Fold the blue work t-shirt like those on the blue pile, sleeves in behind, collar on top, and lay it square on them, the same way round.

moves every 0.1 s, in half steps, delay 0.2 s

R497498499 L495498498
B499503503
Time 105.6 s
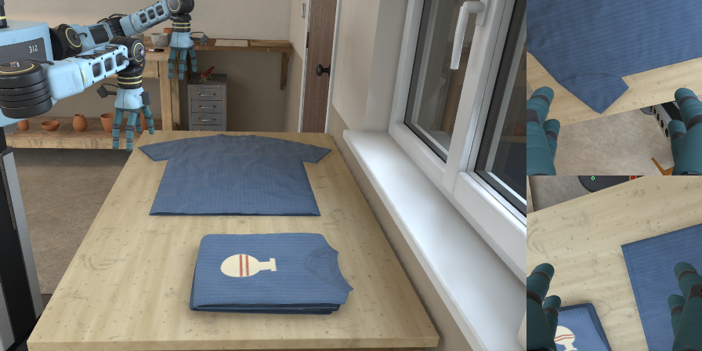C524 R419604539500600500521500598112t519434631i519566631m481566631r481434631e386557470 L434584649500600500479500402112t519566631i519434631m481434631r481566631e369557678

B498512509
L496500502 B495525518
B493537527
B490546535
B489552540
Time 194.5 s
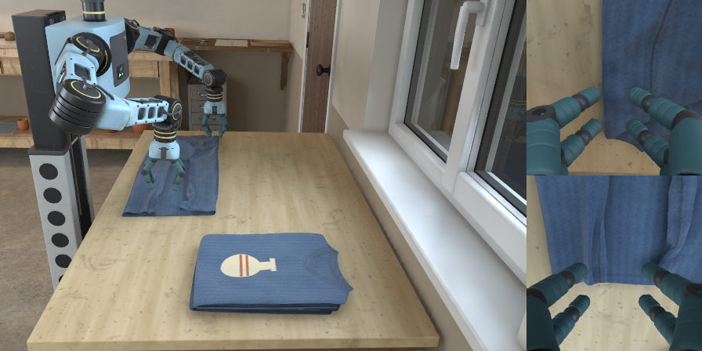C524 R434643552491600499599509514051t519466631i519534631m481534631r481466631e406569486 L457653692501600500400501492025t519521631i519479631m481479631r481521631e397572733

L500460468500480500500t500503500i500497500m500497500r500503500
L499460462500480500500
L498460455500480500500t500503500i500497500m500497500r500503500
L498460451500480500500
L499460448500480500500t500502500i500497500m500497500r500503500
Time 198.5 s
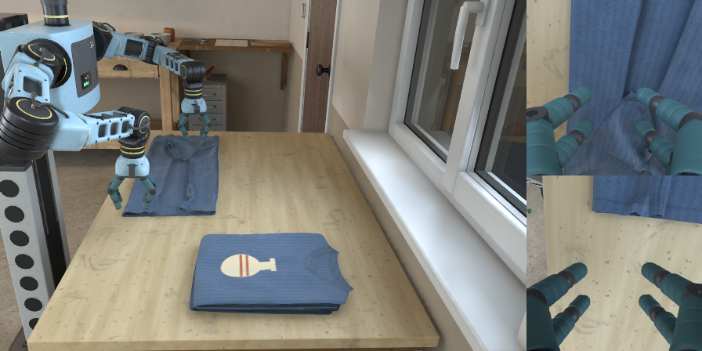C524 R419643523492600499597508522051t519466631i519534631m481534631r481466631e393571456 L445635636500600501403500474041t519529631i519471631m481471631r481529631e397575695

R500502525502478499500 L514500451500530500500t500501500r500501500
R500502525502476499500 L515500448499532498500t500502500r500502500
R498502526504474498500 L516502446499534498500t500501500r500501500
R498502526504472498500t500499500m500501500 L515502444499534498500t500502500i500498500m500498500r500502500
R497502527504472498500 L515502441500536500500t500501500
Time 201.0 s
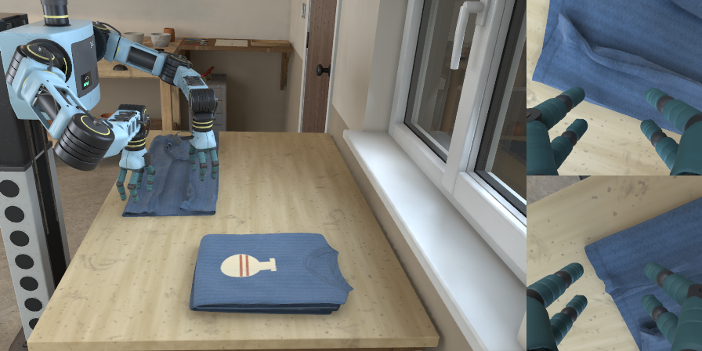C524 R416648547498600499527501596058t519463631i519537631m481537631r481463631e413583472 L460643573500600500457499590057t519537631i519464631m481464631r481536631e429582644

R486506512502476499500 L505518456499530498500
R486506512502478499500 L505518459500528500500
R488504511501478497500t500499500i500501500r500499500 L504518461500528500500t500501500i500499500m500499500r500501500
R487504509499480498500 L503516464500526500500
R487504509499482498500 L502516467499524498500
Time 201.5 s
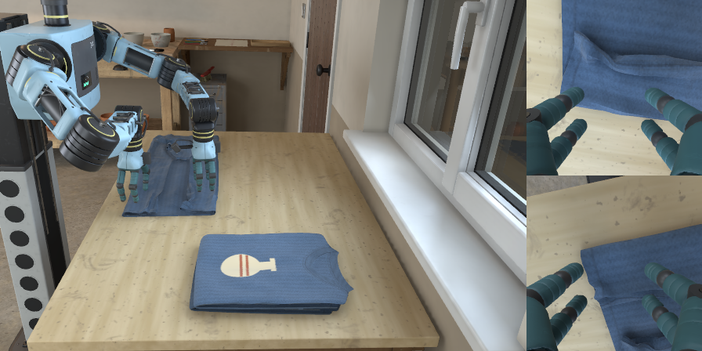C524 R413650549499600500510500600058t519463631i519537631m481537631r481463631e414584474 L461647563500600500478499598058t519537631i519463631m481463631r481537631e429583633

R489504509500484500500 L502514471499522498500
R490504508502486499500 L502512474499518498500
R492502507502490499500 L499506482499512498500
hold
hold
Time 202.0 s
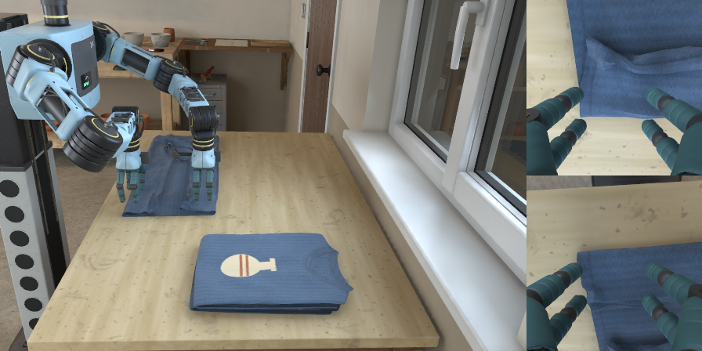C524 R411651551500600500498500600059t519462631i519538631m481537631r481462631e415585476 L462650557500600501494499600059t519538631i519463631m481463631r481537631e427583624

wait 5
L499500503
hold
hold
L497498504
hold
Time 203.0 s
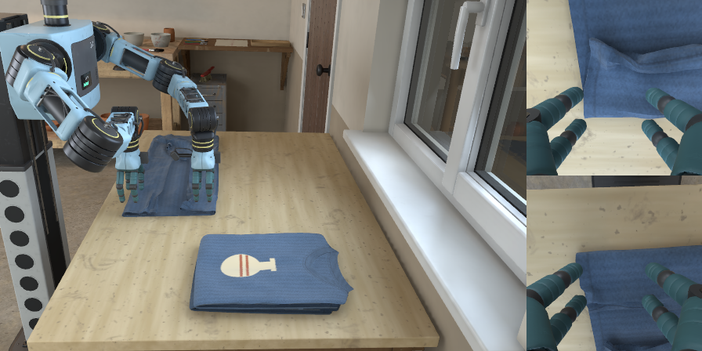C524 R411651551500600500496500600059t519462631i519538631m481537631r481462631e415585476 L462651556500600500496500600059t519538631i519463631m481463631r481537631e427583623

hold
hold
R498506501 L498506501
R498514501498498501500 L501514502
R497524499498496501500 L501524502500498500500
R497530499 L504528503
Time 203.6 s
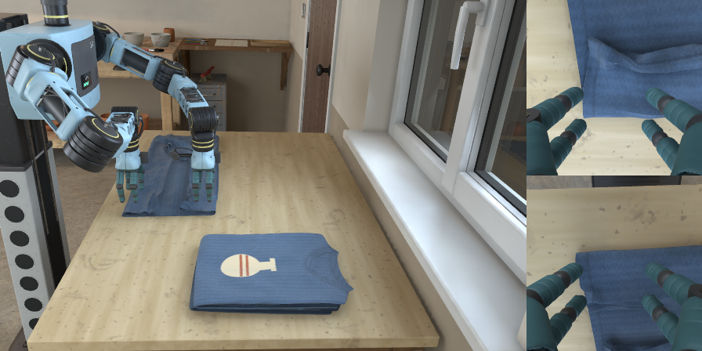C524 R411651551500600500496500600059t519462631i519538631m481537631r481462631e415586476 L462651556500600500496500600059t519538631i519463631m481463631r481537631e427583623

R499532498499496498500 L504532503500496500500
R499532498499496498500 L504532503
R499528498 L504530503500498500500
R497524499500498500500 L502524504500498500500
R498516501500498500500 L499516503
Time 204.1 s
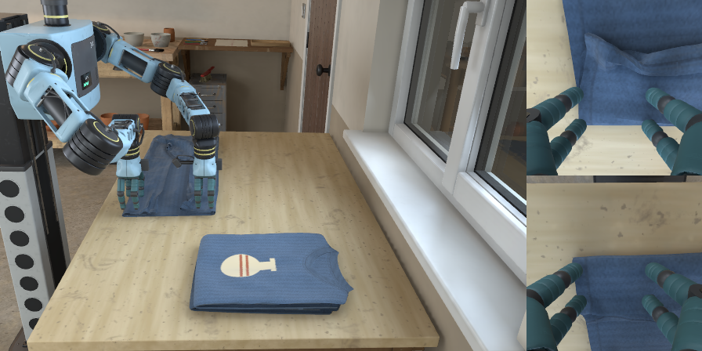C524 R411657551500600500494500600059t519462631i519538631m481537631r481462631e415588476 L463657556500600500494500600059t519538631i519463631m481463631r481537631e426586621

R498508501
hold
hold
Lm500499500
R498500501 L498500501
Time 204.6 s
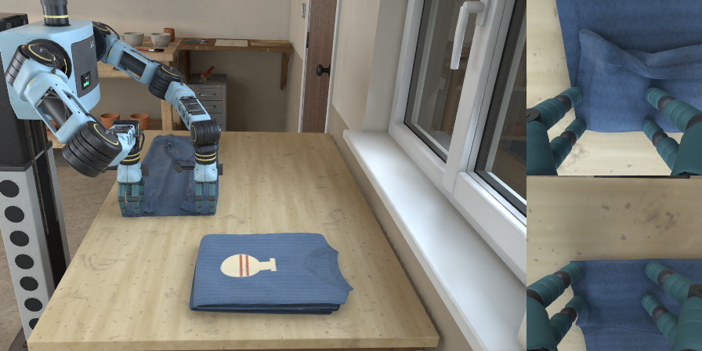C524 R411660550500600499492501600059t519462631i519538631m481537631r481462631e414589477 L464660556500600500493500600059t519538631i519463631m481462631r481537631e425587619

R498502501 L498502501r500501500
hold
R498502501
R498502501 L498502501
hold
R498502501
Ri500499500 L497502504t500499500i500501500m500501500r500499500
R499504503t500510498i500485498m500485498r500515498 Lt500490499i500515498m500515498r500485498
Rt500520496i500470493m500470493r500530493 L497504504t500481497i500528494m500528494r500471494
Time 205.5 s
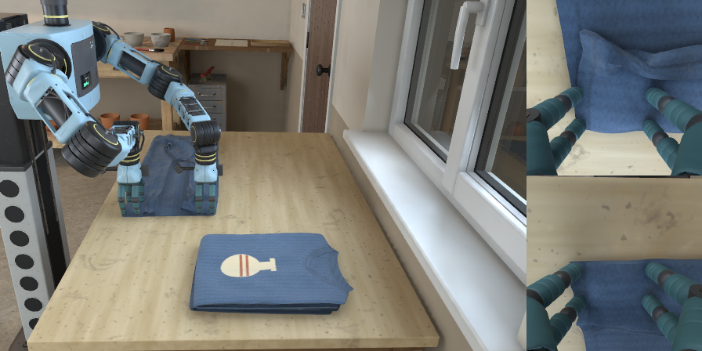C524 R411661550500600499492501600060t519462631i519538631m481537631r481462631e414589477 L464661556500600500493500600059t519538631i519463631m481462631r481538631e424587619

Rt500526493i500462487m500462487r500538487 Lt500477494i500534489m500534489r500466489
Rt500518496i500475492m500475492r500525492 Lt500484497i500521494m500521494r500479494
Rt500507500i500492499m500492499r500508499 Lt500492500i500507499m500507499r500492499
R496500502t500500503i500504505m500498502r500502502 L498500501t500499502i500498503m500501502r500498502
R496502502t500498503i500507506m500500502r500501502 L498502501t500500502i500496504m500499503r500499502
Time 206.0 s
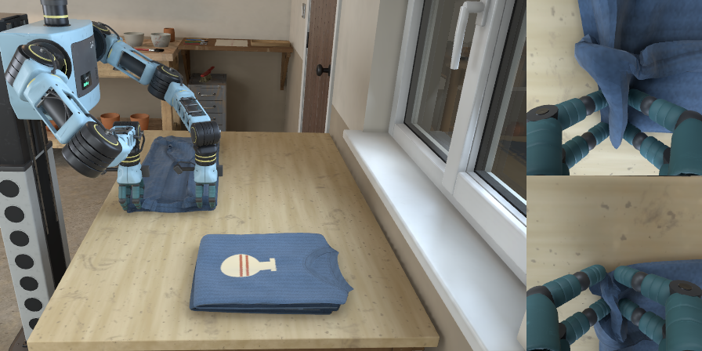C524 R411661551500600499492501600002t519487626i519505622m481510625r481490625e414589477 L464661556500600500493500600007t519516627i519492624m481489625r481512626e424587619

R498504501t500498502i500507504m500501502r500500502 Li500496503m500498502r500501501
Ri500505503m500501502r500499502 Lt500500501r500501501
Rt500499501i500504502m500501502r500498502 Lt500501501i500497501m500498501r500502501
Rm500502502r500497502 Lr500502502
Rt500499501i500503501 L499504503t500501501i500497502m500498502
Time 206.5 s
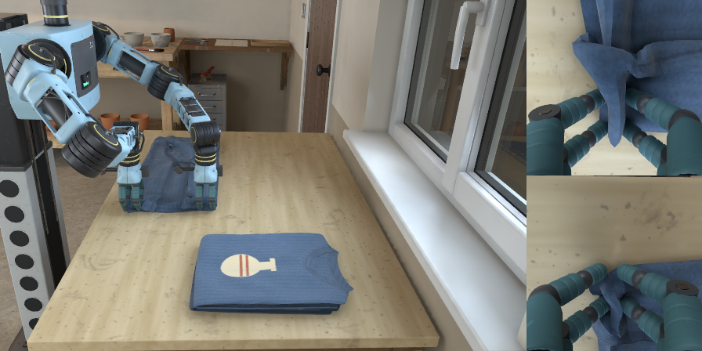C524 R411661551500600499492501600009t519486629i519511629m481512629r481489628e414589477 L464661556500600500493500600012t519515630i519487629m481487629r481513629e424587619

Rt500495501i500506501m500507501r500493502 Lt500505501i500494502m500494502r500506502
Rt500488501i500514502m500515502r500485502 Lt500512502i500488502m500487502r500513502
Rt500484501i500517502m500519502r500480502 Lt500516501i500484501m500483501r500517501
Ri500516500m500518501r500481501 Lt500515501i500487500m500485500r500517501
Ri500513500m500517501r500483501 Lt500512500m500492500r500515500
Ri500510500m500514501r500486501 Lt500509500r500512500
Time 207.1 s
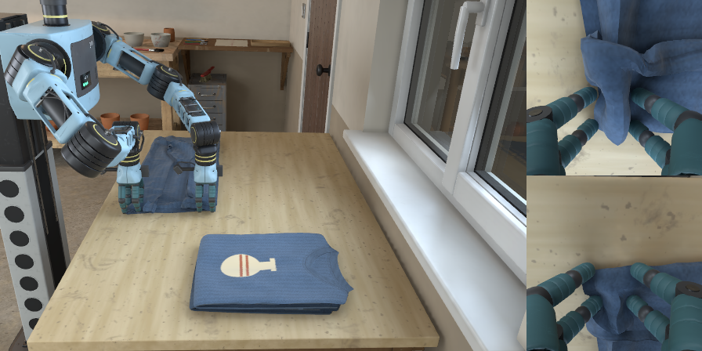C524 R411661550501600500492500600038t519472631i519526631m481523630r481477630e414589477 L464661556500600500493500600037t519526631i519473631m481473631r481524631e424587618

Rm500512501r500488501 Lt500507500r500509500
R498502501t500501500i500502500m500504501r500496501 Lt500502501i500501500r500503501
Rt500510498i500485498m500486498r500517498 Lt500489499i500517497m500517497r500483498
Rt500520494i500468491m500469491r500535491 Lt500476495i500533489m500533489r500465490
R498504501t500528489i500456481m500456480r500546480 Lt500468489i500542479m500543479r500454480
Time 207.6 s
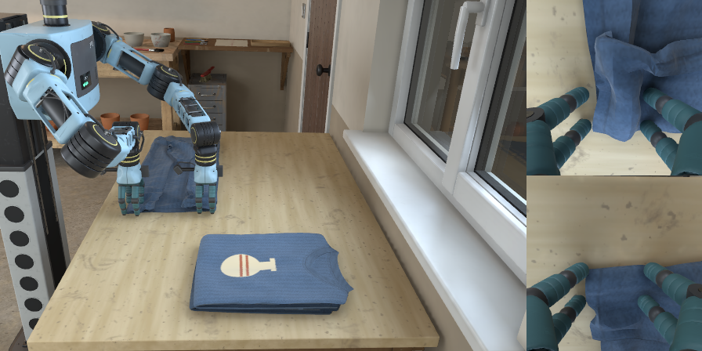C524 R411661550500600500492500600051t519469631i519536631m481532631r481462631e414589477 L464661556500600501493499600049t519535631i519469631m481468631r481535631e424587618

Rt500520493i500470487m500469486r500531486 Lt500477492i500528486m500528486r500469486
Rt500507499i500491498m500487496r500513496 L497500499t500490498i500510497m500513496r500484495
R498502501t500501503i500501503m500494500r500506500 Lt500496501i500503501m500506500r500492499
Rt500499503i500503504m500497502r500503501 L496502502t500498501i500501502m500503501r500495500
R498504501t500499502i500504503m500499501r500502500 L498504501t500499501i500499502m500501501r500497500
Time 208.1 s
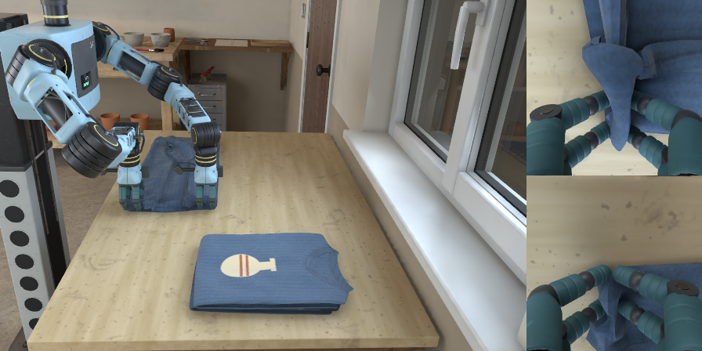C524 R411662550500600500492500600001t519490626i519506625m481509626r481488627e414589477 L464662556500600501493499600005t519514628i519493625m481491626r481512627e424587619

Rt500499502i500504503m500500502r500501501 Lt500500501i500498502m500500501r500499500
Rt500499501i500504502m500501502r500501501 Lt500501501i500498502m500499501r500500501
Rt500499501i500504502m500502502r500500501 Lt500501501i500497501m500498501r500501501
Rt500499501i500504502 Li500498501m500498501r500502501
Rt500496501i500506502m500506502r500497501 Lt500504501i500495501m500496501r500505501
Rt500490501i500511502m500513503r500492501 Lt500509502i500489502m500490502r500510502
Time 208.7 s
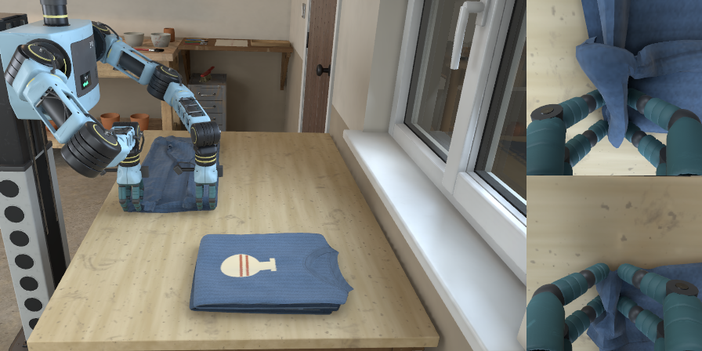C524 R411662550501600500492500600007t519488630i519511629m481509628r481486630e414589477 L464661556500600500493500600010t518515629i519488629m481488629r481513629e424587618

Rt500487501i500514502m500517503r500488501 Lt500512502i500486502m500487501r500513502
Ri500514502m500518503r500489501 L497504504t500511502i500487501m500489501r500513502
R499504503t500494500i500513501m500518502 L498504505t500510501i500489500r500512501
Ri500511501m500517502r500497500 Lt500509501i500492500r500510501
R499504503i500510501m500515502 Li500494500r500509501
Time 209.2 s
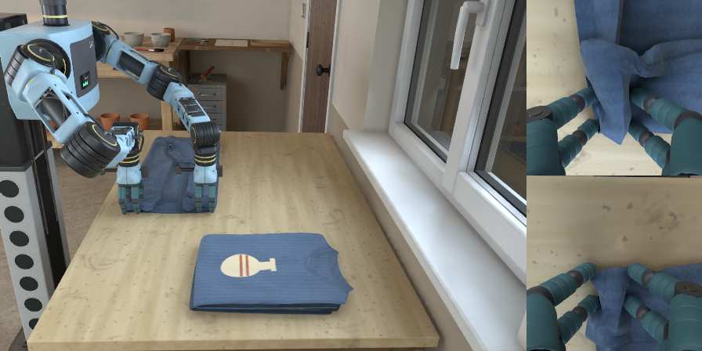C524 R411661550500600500492500600031t519474631i519522630m481519629r481475631e414589477 L464661556500600501493499600032t518523630i519475631m481475631r481523630e424587618

Rt500501500i500503501m500506502r500501500 Lt500500501i500501501m500502500r500501501
Rt500510497i500485497m500488498r500515496 Lt500490498i500516497m500516496r500485497
R499502503t500520493i500468489m500471490r500530489 Lt500479493i500533488m500532487r500468488
Rt500503499i500496499m500497500r500504499 L499504503t500471487i500541478m500540477r500459478
R498502501t500508499i500489497m500488497r500511497 Lt500480492i500527486m500527485r500472486
